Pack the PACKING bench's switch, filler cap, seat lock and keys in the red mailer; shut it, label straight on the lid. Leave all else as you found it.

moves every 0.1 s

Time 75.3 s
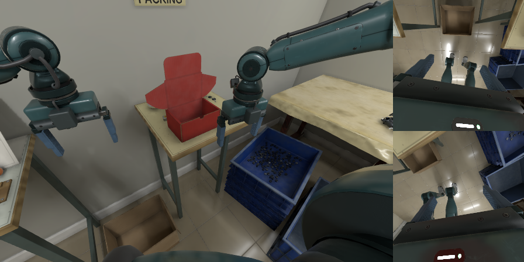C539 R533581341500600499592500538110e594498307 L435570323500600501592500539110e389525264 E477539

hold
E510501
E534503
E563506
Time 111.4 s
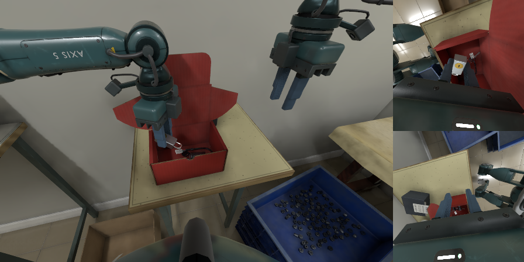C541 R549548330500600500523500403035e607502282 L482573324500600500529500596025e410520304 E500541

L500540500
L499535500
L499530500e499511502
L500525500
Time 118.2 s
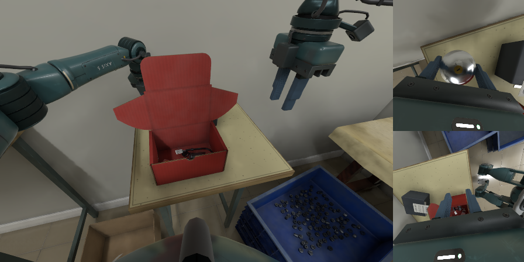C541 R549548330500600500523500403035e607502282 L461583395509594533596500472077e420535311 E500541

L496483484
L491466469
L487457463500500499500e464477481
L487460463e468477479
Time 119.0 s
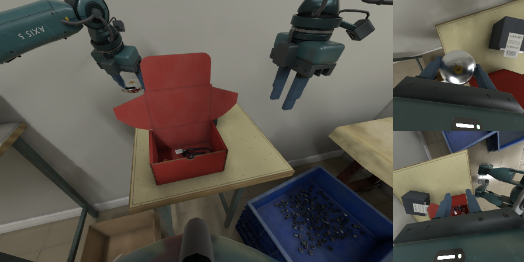C541 R549548330500600500523500403035e607502282 L452555369510594533596500472077e397522297 E500541

L493467456
L497470453
L505474451
L512480450
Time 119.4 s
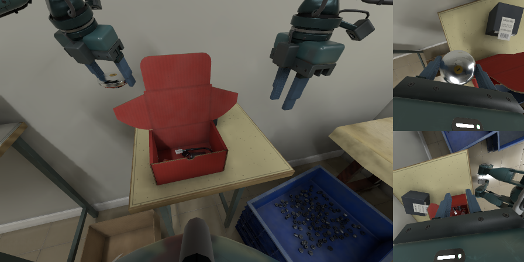C541 R549548330500600500523500403035e607502282 L450544352510594534596500472077e390518288 E500541

L522490452499497500500e497488491
L530499457499492500500e506485499
L538510467499485500500e518485511
L542519478499478500500e530484520
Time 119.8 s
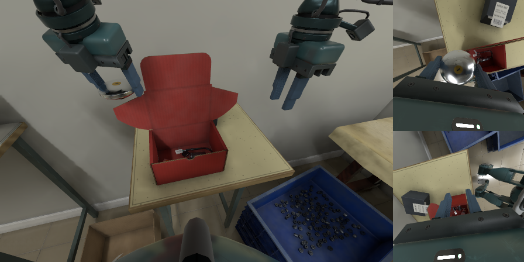C541 R549548330500600500523500403035e607502282 L463542331506594534599500484077e392512288 E500541

L543527491500475500500
L542530501500474500500
L539533511500474500500
L534535517500476500500
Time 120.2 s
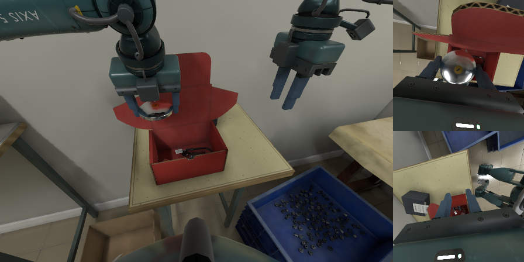C541 R549548330500600500523500403035e607502282 L479553330494594533599501517077e411508300 E500541

L525538516500482499500
L516541511501488499500
L507542505
L502541501e505517508
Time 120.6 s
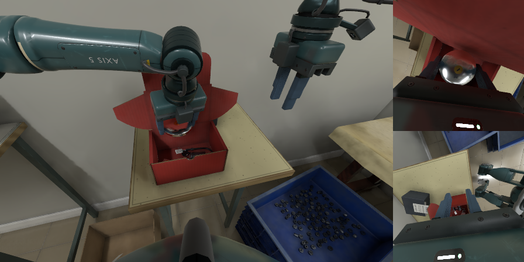C541 R549548330500600500523500403035e607502282 L488572336486594532592500540077e422514307 E500541

L500538500e501515506
L499534500e502515505
L499529500e502514504
L500523499
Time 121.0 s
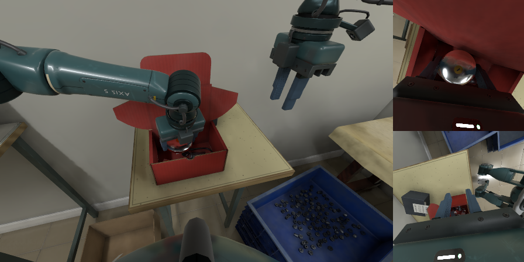C541 R549548330500600500523500403035e607502282 L488586336486594532592500540077e422521309 E500541

L500518499
L500515500500499500510
L500509500500499500509
L500504500
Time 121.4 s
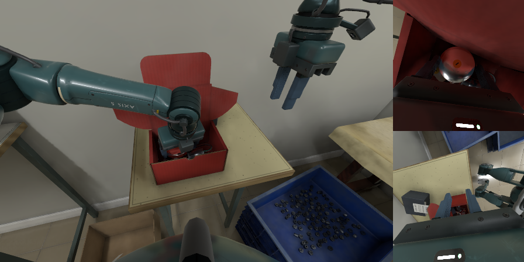C541 R549548330500600500523500403035e607502282 L488594336486594532591500540087e423524310 E500541

hold
hold
hold
R498500505499500503500 L500486500
R496500510498500506500 L500471500
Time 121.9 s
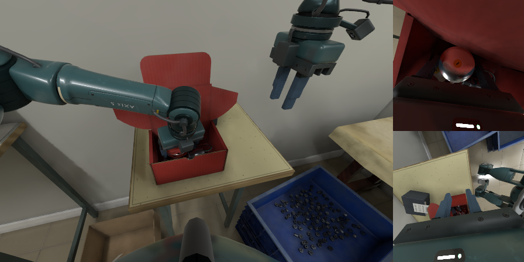C541 R549548330499600500523500403035e607502282 L488594335486594531591500540086e423523310 E500541

R495500513498500507500e497502505 L500460500
R494499513499500507500 L500455500499500500500
R494499512499500507500 L498450498499498499500
R495500512498500507500 L494450494498495496491
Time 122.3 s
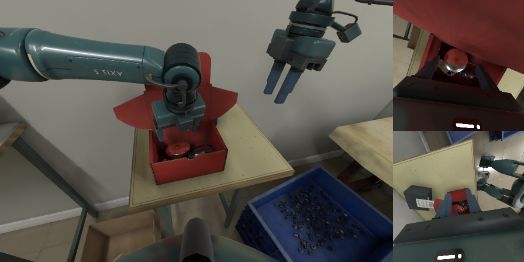C541 R547548335489599498523500403035e606504284 L488576335486594531591500541086e421515307 E500541

R495499512498500507500 L487455487496489492500
R494499512499500507500 L481462481494483488482
R494499512499500507500 L477468480493480486500e465493480
R495500512498500507500 L474472482492479485489
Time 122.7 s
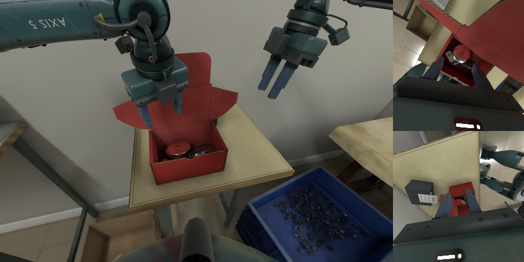C541 R544547341477597495523500403035e605506287 L481556328496598522579489561067e409510300 E500541

R495499512498500507500 L473476486492479485500
R495499511499500507500 L472481489492479485486
R495499512499500507500 L471486493493479486500
R495500512498500507500 L471489497493479486487
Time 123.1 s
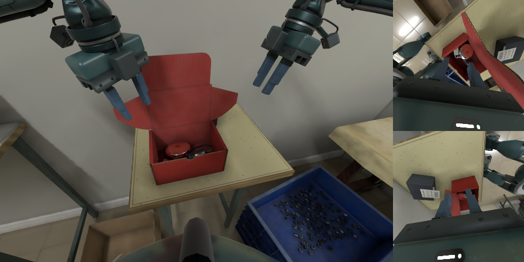C541 R542547346467594493523500403035e604509290 L468547324513598512552483583045e393513290 E500541

R494499512498500506500 L473493501492479485500
R495499512498500507500 L474497505492480485497
R495499512499500507500 L475499510493480486500
R495499512499500507500 L476500514493479486500
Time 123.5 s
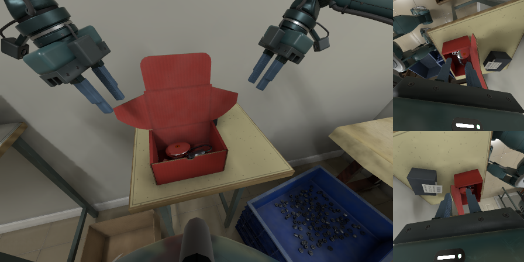C541 R540547352458590490523500403035e601512294 L457545326532594508521485597033e382520280 E500541

R495499512499500507500 L478502517493479485500e485511481
R495499512498500507500 L479503519493479485500e487511483
R495499512498500507500 L480503520493480486500
R495499512498500506500 L482503520493481487500
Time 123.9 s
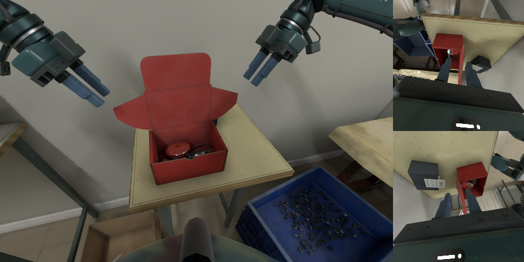C541 R537546357448585488523500403035e598515297 L448546334549586511487495599033e376526273 E500541

R497500507499500504500 L489502513496488492500
R499500502 L496501504499496497500
hold
hold
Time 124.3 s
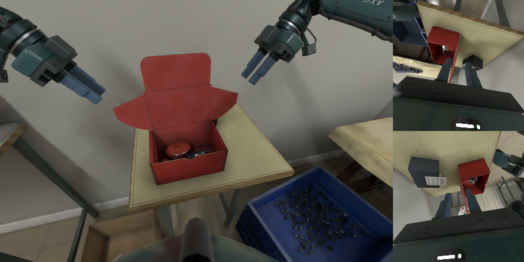C541 R537546359445583487523500403035e597516298 L445547337555583513477500597033e375528272 E500541

L501500501
R502500501 L502500503 B499500502
R505500503500501500500 L505500506500501500500 B496500505
R509500504500502500500 L507500510500502500500 B493500509
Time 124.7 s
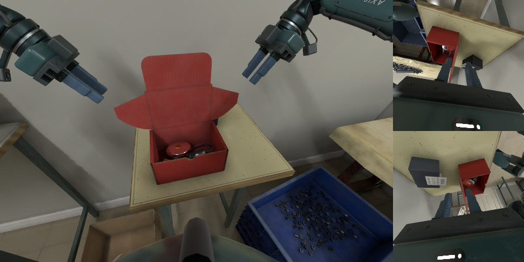C541 R537546359445583487523500403035e597516298 L446547338554583513477500597033e376527272 E500541

R512499505500503500500 L510500513500503500500 B491500513
R515500506500504500500 L512500516500503500500 B490499516
R516501507500504500500 L514500519500503500500 B488499519
R519500507500504500500 L516500520501504500500 B487499520
